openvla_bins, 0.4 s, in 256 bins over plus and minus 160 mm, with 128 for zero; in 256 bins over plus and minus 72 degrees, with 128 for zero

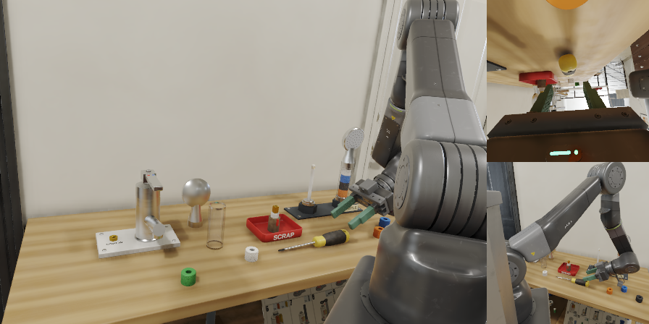R 256 143 887, -81 55 -22, 43 28 -86, 56. Base. Camera 415, 8 -96 -26

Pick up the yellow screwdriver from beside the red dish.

126 131 127 128 128 128 129 128 128 128
